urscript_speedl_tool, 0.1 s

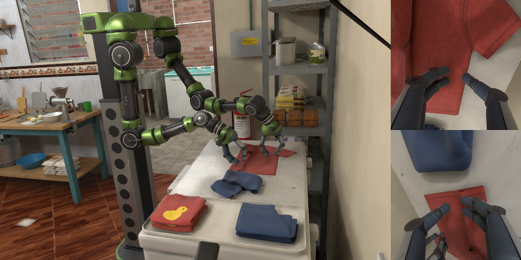R 144 540 1220, 39 90 -19, -78 43 45, 20, tips 0 -19 146, 12 18 146, -12 17 146. L 305 556 1305, 0 100 0, 96 0 -27, 22, tips 0 20 146, 12 -19 147, -12 -19 147. Base. Camera 598, -3 30 95, 100 9 0

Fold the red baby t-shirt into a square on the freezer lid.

speedl(in_tool([0.000, 0.000, 0.000, 0.00, 0.00, 0.00]), a=5) # right
rq_move(215) # right
set_thumb([0.000, 0.000, 0.000]) # right
set_index([0.000, 0.000, 0.000]) # right
set_middle([0.000, 0.000, 0.000]) # right
speedl(in_tool([0.000, 0.000, 0.000, 0.00, 0.00, 0.00]), a=5) # left
rq_move(209) # left
set_thumb([0.000, 0.000, 0.000]) # left
set_index([0.000, 0.000, 0.000]) # left
set_middle([0.000, 0.000, 0.000]) # left
set_base([0.024, 0.000, 0.00])
